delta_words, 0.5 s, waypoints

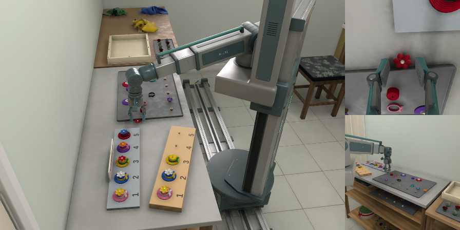R -178 914 1211, 0 100 0, -100 0 -9, 46. Base. Camera 944, 0 59 80, 100 0 0

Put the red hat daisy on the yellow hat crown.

R down 7 tipaway 0 B500500500
